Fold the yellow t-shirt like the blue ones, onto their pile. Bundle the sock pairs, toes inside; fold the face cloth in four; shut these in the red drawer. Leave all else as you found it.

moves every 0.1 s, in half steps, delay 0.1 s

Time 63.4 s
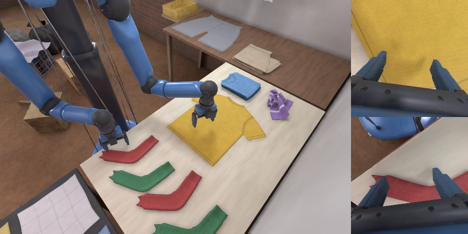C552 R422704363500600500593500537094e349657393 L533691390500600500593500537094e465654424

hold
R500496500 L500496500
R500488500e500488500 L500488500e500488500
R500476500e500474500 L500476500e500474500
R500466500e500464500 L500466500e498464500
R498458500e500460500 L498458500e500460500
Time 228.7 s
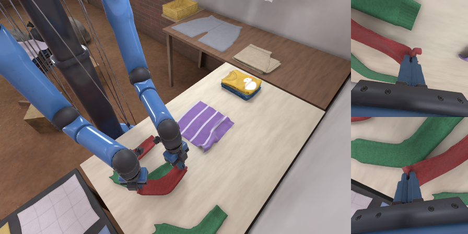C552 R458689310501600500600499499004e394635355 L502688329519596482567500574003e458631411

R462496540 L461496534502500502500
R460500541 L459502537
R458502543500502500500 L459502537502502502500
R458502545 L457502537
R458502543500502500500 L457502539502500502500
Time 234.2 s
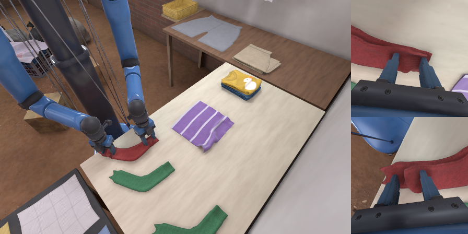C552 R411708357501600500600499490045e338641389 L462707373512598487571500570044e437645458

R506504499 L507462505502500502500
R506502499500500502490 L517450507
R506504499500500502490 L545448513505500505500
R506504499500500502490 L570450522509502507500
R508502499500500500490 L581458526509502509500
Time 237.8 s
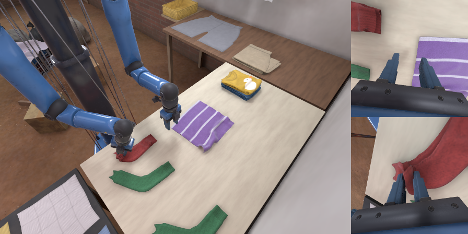C552 R430703354473596504595527487020e370644376 L492688383500600500572500569044e444644446

R508496499497500482500
R516494498498500484500
R522494497498500490500
R526496496499500494500
R526494496499500492500
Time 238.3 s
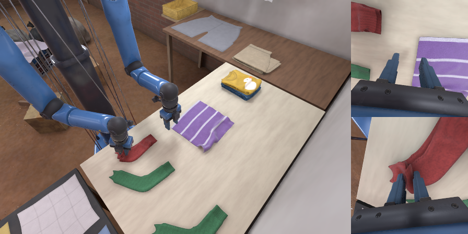C552 R433702353487599502598514487020e365645378 L492688383501600500572500569044e444644446

R522488497498500486505
R516476498497500482500
R508468499497500482515
R494460501
R480460503502500498522
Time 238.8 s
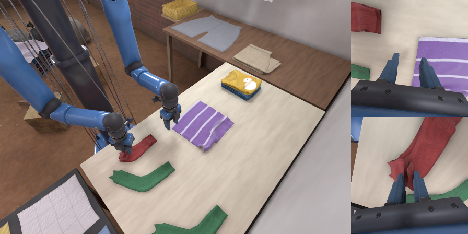C552 R437696353500600500599500487027e363645378 L492688383501600500572500569044e444644446

R472466504
R469476507500500500500
R479488505
R492496501
hold
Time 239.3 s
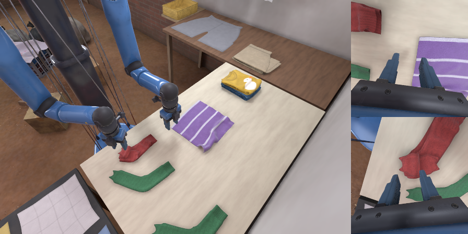C552 R431689354501600500599500487042e357645380 L492688383501600500572500569044e444644446

hold
hold
hold
R504500499500496500500
R508500497500492500500
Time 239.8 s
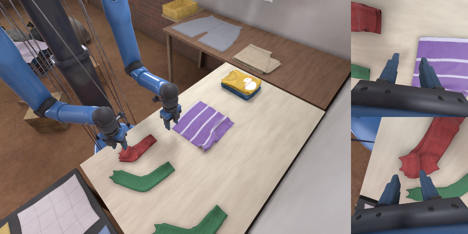C552 R431689354500600500599500487042e357645380 L492688383501600500572500569044e444644446

R515500494500486500500
R523502492500478500500
R527504490500472500500
R528504488500470500500
R528506488500468500500
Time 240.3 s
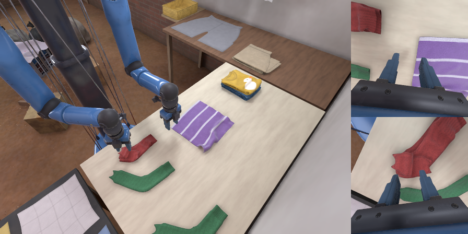C552 R437690352500600500600500507042e362645378 L492688383501600500572500569044e444644446

R528508488500468500497
R526508488500468500500
R522510488500468500500
R522512488500468498500
R522512488500468498500
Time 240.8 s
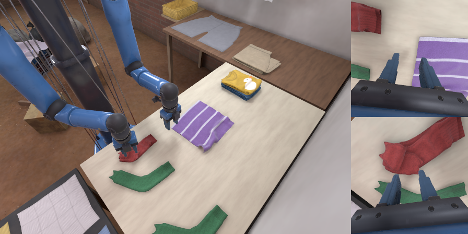C552 R445693348500600501591500541039e371644375 L492688383501600500572500569044e444644446

R521516489498468500500
R517520489498468500500
R515522492500470500500
R511522492500476500500
R507516495500484500500
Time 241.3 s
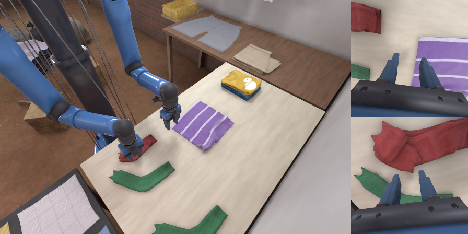C552 R450699345500600500576500565039e375643373 L492688383501600500572500569044e444644446

R506508497500490498500
R502502498500494498500
hold
hold
hold
R500504502
